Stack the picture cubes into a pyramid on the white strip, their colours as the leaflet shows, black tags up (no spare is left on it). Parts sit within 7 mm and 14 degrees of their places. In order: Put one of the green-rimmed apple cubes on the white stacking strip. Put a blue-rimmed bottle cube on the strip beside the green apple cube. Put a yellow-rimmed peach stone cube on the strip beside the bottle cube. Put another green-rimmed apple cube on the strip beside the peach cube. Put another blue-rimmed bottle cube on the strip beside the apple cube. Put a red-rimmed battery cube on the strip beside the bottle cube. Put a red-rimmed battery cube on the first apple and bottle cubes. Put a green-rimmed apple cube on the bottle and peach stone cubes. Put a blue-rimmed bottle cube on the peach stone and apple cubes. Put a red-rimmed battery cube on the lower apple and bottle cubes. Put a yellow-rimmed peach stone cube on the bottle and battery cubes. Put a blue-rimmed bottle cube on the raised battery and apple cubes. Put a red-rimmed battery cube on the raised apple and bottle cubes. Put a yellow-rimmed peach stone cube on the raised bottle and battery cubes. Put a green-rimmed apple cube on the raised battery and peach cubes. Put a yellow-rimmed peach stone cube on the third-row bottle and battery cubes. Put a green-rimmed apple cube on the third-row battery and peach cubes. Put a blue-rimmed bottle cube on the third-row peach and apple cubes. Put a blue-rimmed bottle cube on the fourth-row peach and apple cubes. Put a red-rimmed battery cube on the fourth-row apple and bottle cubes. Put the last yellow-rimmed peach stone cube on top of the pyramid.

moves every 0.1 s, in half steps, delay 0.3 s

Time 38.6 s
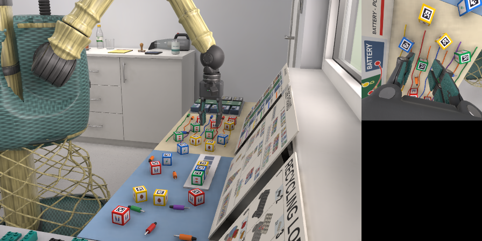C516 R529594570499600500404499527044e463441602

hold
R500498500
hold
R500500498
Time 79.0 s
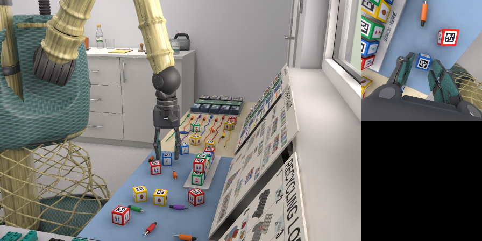C516 R490604514500600500400500502044e454434540

hold
R500498500
hold
hold
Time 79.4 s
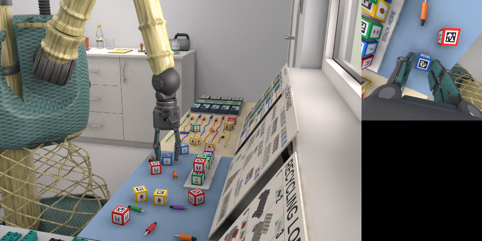C516 R490604514500600500400500502041e454434539

hold
R504484500
R512466495500502500490
R535452482500508500500
R562444468500516500500e496492530
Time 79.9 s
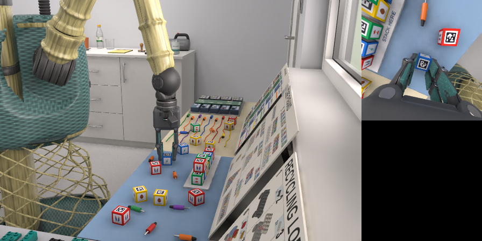C516 R490604514500600500400500503029e454434539

R579446458500520500500e510500529
R583450456500520500500e520508521
R581454456500518500500e525512516
R572466463500516498500e527514510
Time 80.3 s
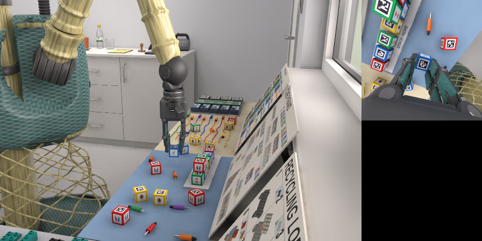C516 R498594510500600500400500509029e451431544

R548488475500512498500e524514500
R525506488e520514495
R510510495e510508495
Re502502498
